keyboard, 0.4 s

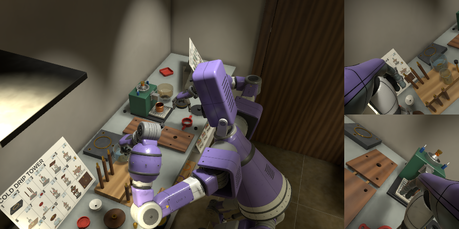R 71 1171 1484, 0 100 -2, -93 1 36, 85, tips 15 -3 125, 24 97 126, 6 97 125, -10 40 66. L -158 929 865, 0 100 0, 85 0 -53, 43, tips 15 -18 124, 24 -75 126, 6 -76 125, -10 -40 66. Base. Camera 1313, 0 64 77, 100 -1 0

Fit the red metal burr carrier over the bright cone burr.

R> d33 f62 w15 i1 e2 j1 L> x1
